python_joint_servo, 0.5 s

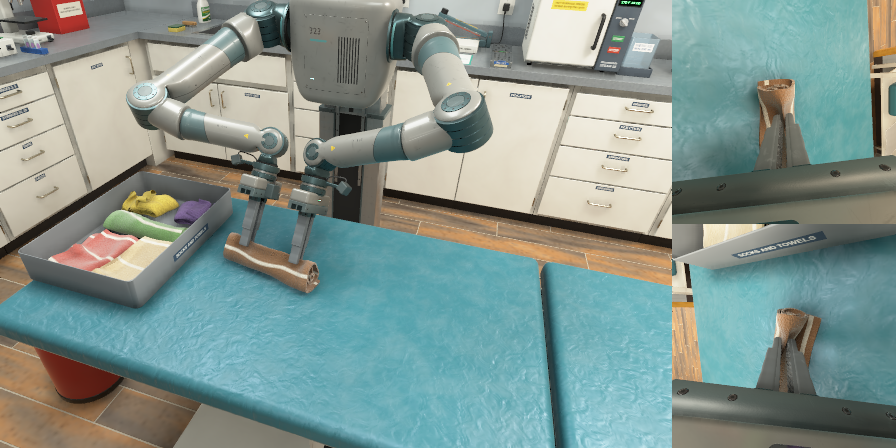R joints 69 25 -102 120 32 -93 17, 563 -81 55, 53 -8 -85, -84 11 -53, 9. L joints 82 24 -116 118 34 -73 13, 585 64 55, 53 -6 -85, 84 -12 53, 6. Torso joints 697. Base. Camera 1352 409 724, -79 -25 -56, -32 95 3
right.servo_j([1.207, 0.439, -1.772, 2.095, 0.563, -1.618, 0.302])
right.gripper.move(0.009)
left.servo_j([1.433, 0.423, -2.032, 2.062, 0.601, -1.279, 0.235])
left.gripper.move(0.006)
torso.move(0.697)
base.move(0.000, 0.000, 0.000)

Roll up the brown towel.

right.servo_j([1.283, 0.445, -1.626, 1.753, 1.104, -1.435, -0.085])
right.gripper.move(0.007)
left.servo_j([1.527, 0.345, -1.970, 1.662, 1.297, -1.107, -0.286])
left.gripper.move(0.005)
